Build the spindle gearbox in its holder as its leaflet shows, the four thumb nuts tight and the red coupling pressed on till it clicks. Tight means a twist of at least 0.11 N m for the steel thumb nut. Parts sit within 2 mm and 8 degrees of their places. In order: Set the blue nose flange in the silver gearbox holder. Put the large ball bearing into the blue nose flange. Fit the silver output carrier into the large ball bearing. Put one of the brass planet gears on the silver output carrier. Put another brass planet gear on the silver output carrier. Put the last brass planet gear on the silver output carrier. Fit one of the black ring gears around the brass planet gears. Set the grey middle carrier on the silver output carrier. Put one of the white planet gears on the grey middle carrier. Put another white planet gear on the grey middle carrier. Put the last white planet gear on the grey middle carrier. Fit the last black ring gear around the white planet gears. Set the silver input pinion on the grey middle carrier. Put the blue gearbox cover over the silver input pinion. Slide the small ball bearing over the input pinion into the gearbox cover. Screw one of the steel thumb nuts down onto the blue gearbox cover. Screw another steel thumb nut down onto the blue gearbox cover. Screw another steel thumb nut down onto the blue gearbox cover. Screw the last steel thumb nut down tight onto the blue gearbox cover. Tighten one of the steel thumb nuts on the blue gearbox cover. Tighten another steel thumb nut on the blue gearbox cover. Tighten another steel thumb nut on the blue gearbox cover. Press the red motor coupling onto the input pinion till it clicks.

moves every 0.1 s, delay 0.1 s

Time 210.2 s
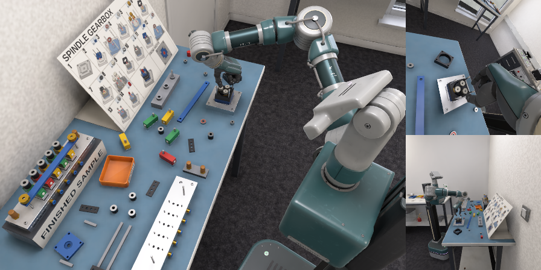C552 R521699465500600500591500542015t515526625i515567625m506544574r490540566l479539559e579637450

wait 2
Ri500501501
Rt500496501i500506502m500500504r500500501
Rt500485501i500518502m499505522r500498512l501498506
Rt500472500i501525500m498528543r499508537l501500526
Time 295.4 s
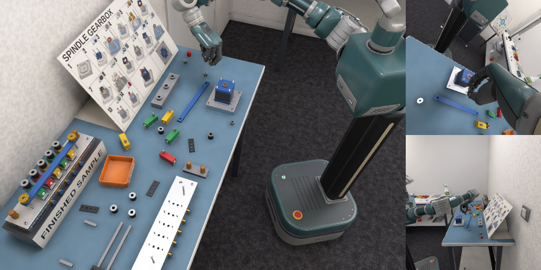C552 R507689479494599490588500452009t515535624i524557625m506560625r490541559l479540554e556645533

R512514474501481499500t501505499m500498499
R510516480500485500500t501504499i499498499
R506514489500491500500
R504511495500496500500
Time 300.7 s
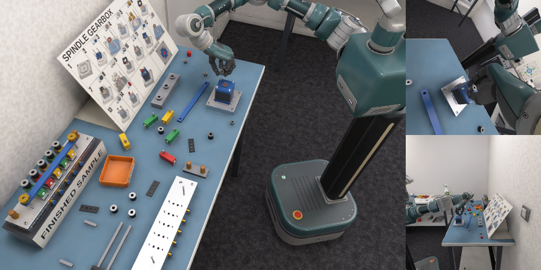C552 R517697475504599488598498520008t516535624i524557625m506560625r490541559l479540554e551644525

R516513532500466497500r499501499e508485505
R516515532501466497500t500506499i499497499m500497499l500501499e508489507
R516518531502467497500m500496499e508496511
R515523529502468497500r500500499e506503513
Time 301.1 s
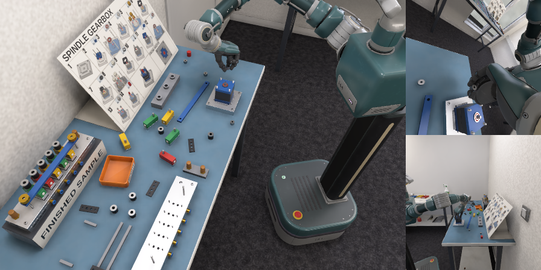C552 R524703488513599493578494562008t515536624i524557625m506560625r490542559l478541553e555638527

R514527527502470498500l500500499
R512532522501475498500
R510533516501481499500
R506525509501489499500
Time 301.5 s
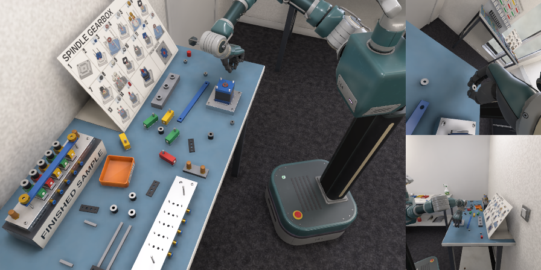C552 R528714499518598501549491587008t515536624i524557625m506560625r490542558l478541552e558641533

R504516504501495500500
R502510501
R502509500500499501500
R501509500500499500500
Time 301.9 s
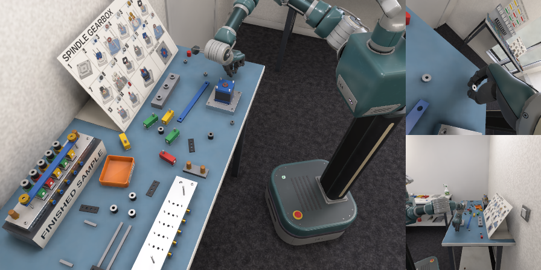C552 R529721501518598503542489590008t515536624i524557625m506560625r490542558l478541552e557644534

R502508500500499500500
R501508500500499500500
R502506500t501506498r500501499
R501504500
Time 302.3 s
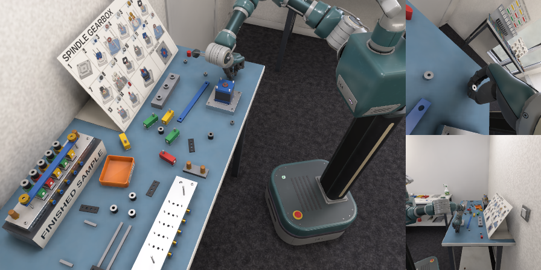C552 R530725501518598503541490591008t515536624i524557625m506560625r490542558l478541552e556646534

hold
R501501499
hold
hold
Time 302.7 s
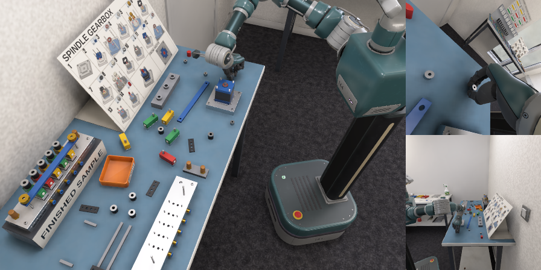C552 R530725501518598503541490591007t515536624i524557625m506560626r490543557l478541552e556646534

hold
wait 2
R501500500t501504499
Rt501501500i500499500m500499500
Rt500499500i500501500m500501500
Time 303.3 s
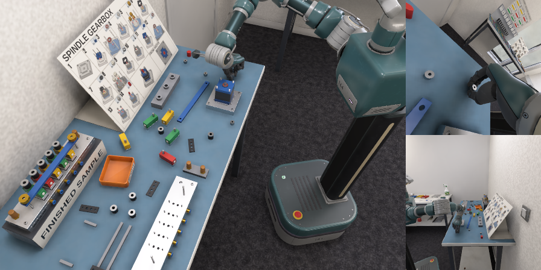C552 R529725501518598503541490591008t515536624i524557625m506560626r490543557l478541552e556646534

Rt500499500i500502500m500501500
Rt500498500i500502500m500502500
Rt500497500i500503500m500502500
Rt501495500i500504500m500504499
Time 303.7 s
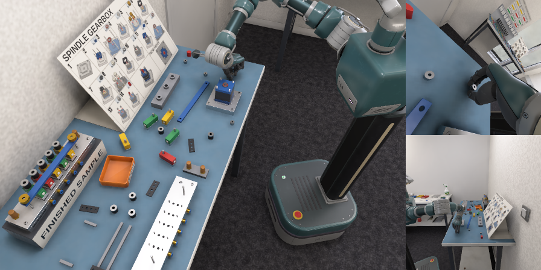C552 R529725501518598503541490591011t514535624i524559626m506562626r490543557l478541552e556646535

Rt501494501
Rt501494501m500501500
Rt501494501
hold
Rt500494501
hold
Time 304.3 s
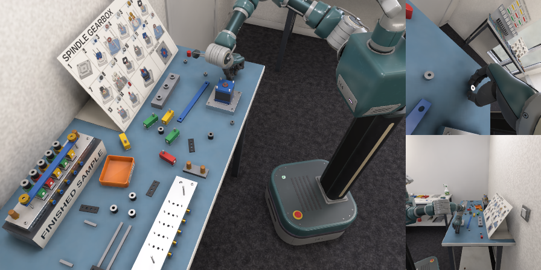C552 R530725501518598503541490591017t515532623i524563625m506565626r490543557l478541552e556646535

hold
R502500499500499501500t501495501
R502500499500499502500t501495501
R502499499499499504500
R503499499499499505500t500495501
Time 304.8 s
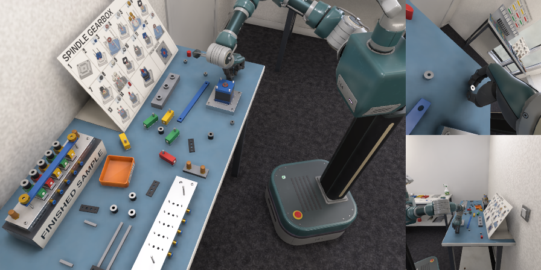C552 R530725501516599503540491591019t515531624i524563625m506565626r490543557l478541552e557646535

R503499500499498506500e506495506
R504499500499498507500
R503499500499498507500t499499501
R503499500499498506500t500503500i500501500r500499502l500500502
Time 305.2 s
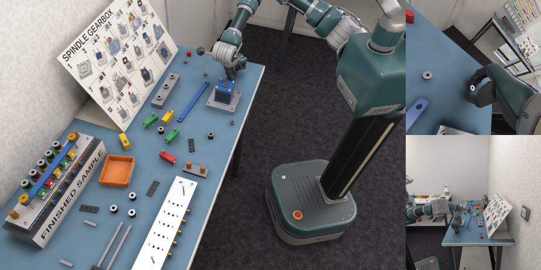C552 R530725501508600502538496592023t515526624i524563625m506565626r490543557l478541552e559644537

R502499500499499505500r500498504
R502499500499499504500r500499503l501498505
R502499499499499503500r500498504
R502499499r500498503l500500503
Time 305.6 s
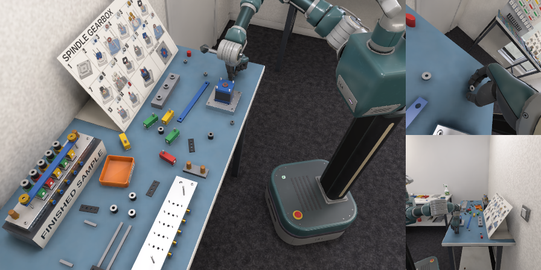C552 R530725502501600500537499593020t515529625i524564625m506565626r490541561l478540556e561644540

R502500499500500501500r500499503l500500502
Rr500500502l500500502
R501500500
Rr500501502
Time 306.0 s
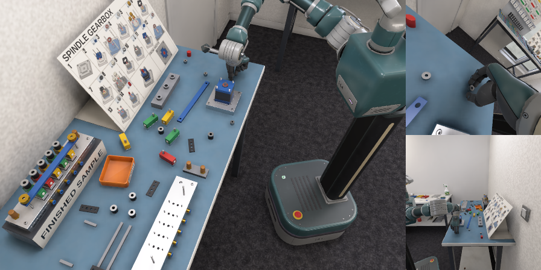C552 R530725502500600500537500593020t515529624i524564625m506565626r490539564l478539559e561644540

Rt500505500i500495500m500494500
hold
Rt500505500i500494500m500494500
Ri500498500m500498500
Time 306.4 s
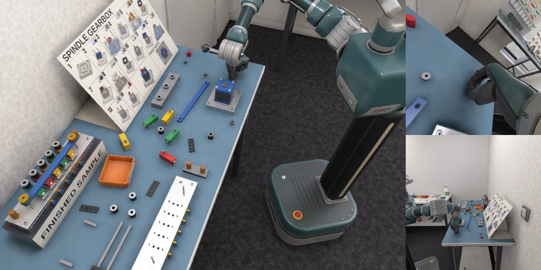C552 R530725502500600500537500593011t515533625i524560626m506560626r490540566l478539559e561644540

Rt500504499i499497499m500497499r500500499
Rt500507498i499497499m500497498r500500497l501500497
Rm500497498
Rt500507498i499496499m500496499r500500497
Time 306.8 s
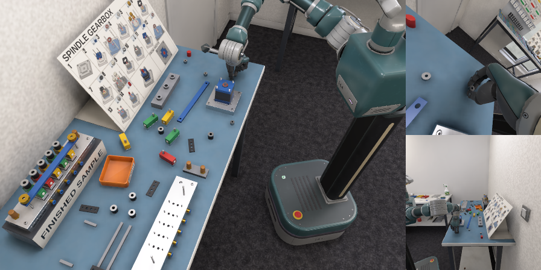C552 R530725502500600500537500593008t515535624i524558626m506558625r490540564l479539558e561644540

Rm500496499r500500497l501500498
Rl500500498
Rt501507498r500500497l500500498
R501498499
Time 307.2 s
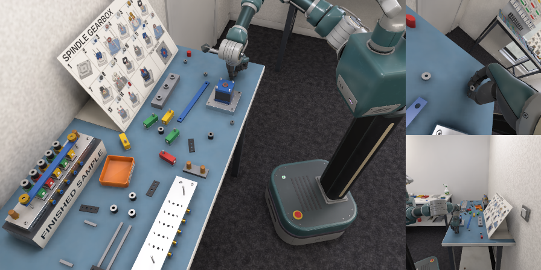C552 R530725502500600500537500593008t515535624i524558626m506557626r490540561l479539555e561644540

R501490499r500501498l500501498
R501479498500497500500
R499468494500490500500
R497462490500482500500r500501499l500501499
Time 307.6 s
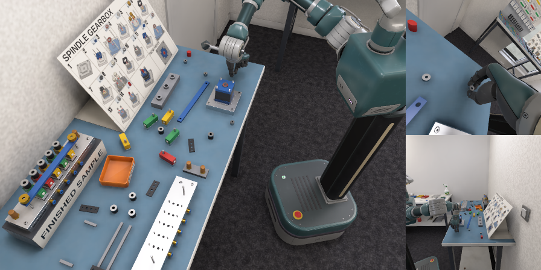C552 R530720502500600500534500594008t515535624i524558626m506557626r490541559l478540553e562643541

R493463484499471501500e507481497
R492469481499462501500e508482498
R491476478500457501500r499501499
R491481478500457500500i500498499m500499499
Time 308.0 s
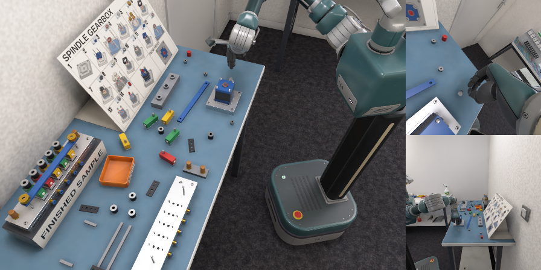C552 R527706495500600499492501600000t516541623i523555625m506554624r490542558l478541552e565636540

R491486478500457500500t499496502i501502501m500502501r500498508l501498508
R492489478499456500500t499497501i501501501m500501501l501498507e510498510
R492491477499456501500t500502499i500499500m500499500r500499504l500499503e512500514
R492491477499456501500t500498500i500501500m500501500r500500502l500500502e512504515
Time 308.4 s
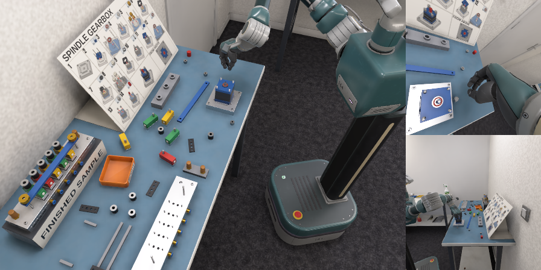C552 R523700487501600500437501578002t515539624i524555625m506555625r490540565l479539559e568633542

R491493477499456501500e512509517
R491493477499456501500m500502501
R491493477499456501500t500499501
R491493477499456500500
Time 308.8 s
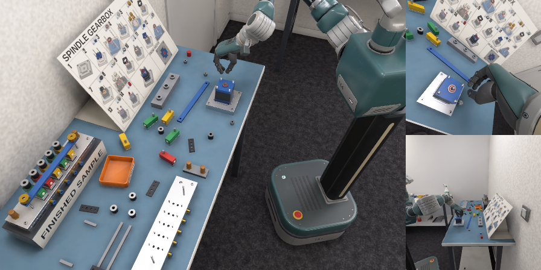C552 R520697478500600500404500528004t515537624i524557625m506556625r490540566l479539560e572635547

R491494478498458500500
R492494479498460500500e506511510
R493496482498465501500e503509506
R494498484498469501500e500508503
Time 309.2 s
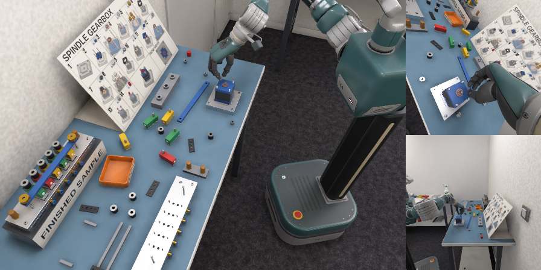C552 R516695470501600501404501472004t515537624i524557625m506556625r490540566l479539560e575640552

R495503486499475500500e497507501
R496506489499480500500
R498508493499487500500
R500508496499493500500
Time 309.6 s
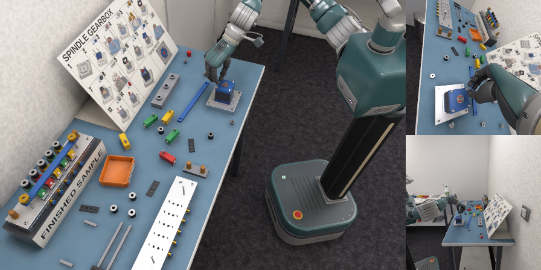C552 R513697465500600501419501442004t515537624i524557625m506556625r490540566l479539560e573642552

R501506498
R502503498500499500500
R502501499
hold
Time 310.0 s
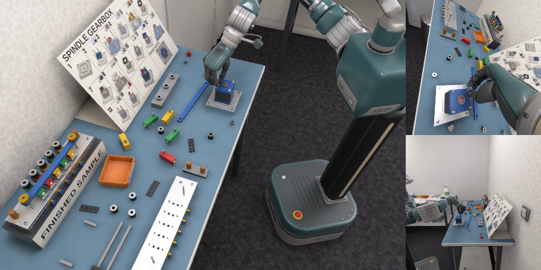C552 R513699464500600500421500439004t515537624i524557625m506556625r490540566l479539560e573644552

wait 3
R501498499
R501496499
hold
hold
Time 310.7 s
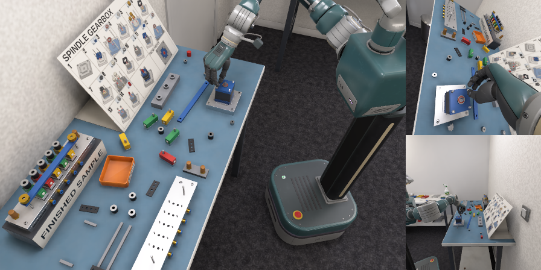C552 R513698464500600500421501439004t515537624i524557625m506556625r490540566l479539560e573644552

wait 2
Rt499495501i500507502m500497497
Rt499481503i500523504m499488485
Rt500463501i496531502m499484466
Rt501465499i495536497m500492458
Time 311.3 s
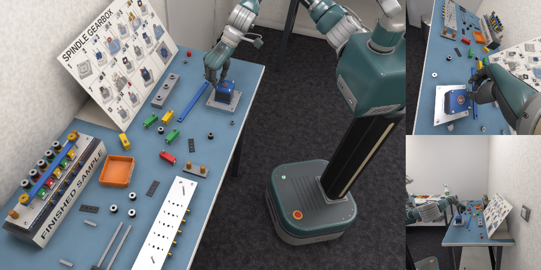C552 R513698464500600500421501439020t514525627i524573629m505547614r490540566l479539560e573644552

Rt501473497i493525496m501500468
Ri495515496
Rt500491498i497506498
hold
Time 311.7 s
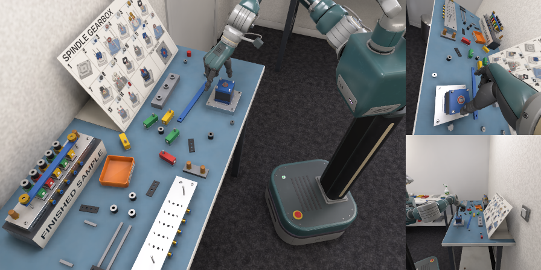C552 R513698464500600500421501439066t515492624i516603625m506543575r490540566l479539560e573644552

Rt500497499
R501499500500501500500t499503501i499497501
R502497501500508500500t500509501i500491501
R503496502501516500500t500515501i500488501
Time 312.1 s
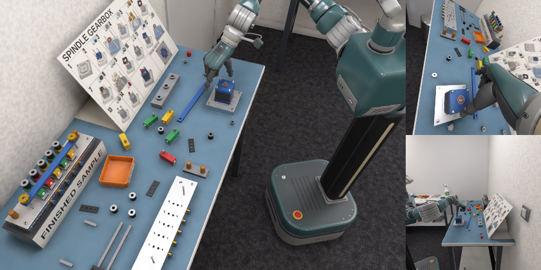C552 R513698464501600500420501440068t515490624i515603625m506543575r490540566l479539560e573644552

R505496503502525501500t500512500i500488500
R506498505503533501500t500510500i500488500
R507499507503542500500t500511500i500487500e491479481
R507499508503549500500t500513500i500487500e486474472
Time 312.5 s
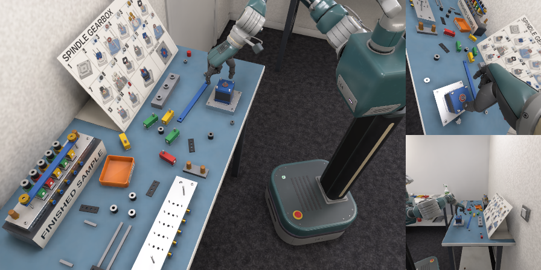C552 R515697466500600502404501473043t515506625i515586625m506543575r490540566l479539560e572640550

R507499509504552500500t500511500i500488500e483474465
R507499509504553499500t500509500i500488500e481478461
R506499510504554498500t500508500i500495500e481481460
R507499510504554498500t500502500i500496500e481486461
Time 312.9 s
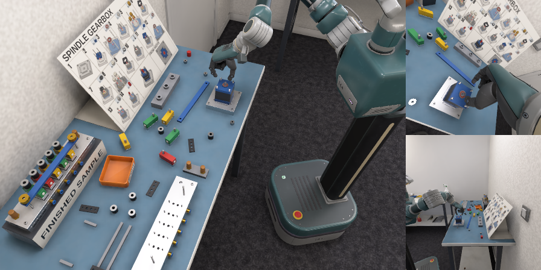C552 R517697470502600503409501542022t515520625i516571625m506543575r490540566l479539560e566630537

R507500510504554498500t500504500e483492465
R508499509503554498500t500502499i500497499m500501499l500500499e485497470
R508499509502554497500t500507498i500493498m500500497r500501498l500500497e487501477
R508499509501554497500t500502500i500499500m500501500r500501500l501500500e489504483
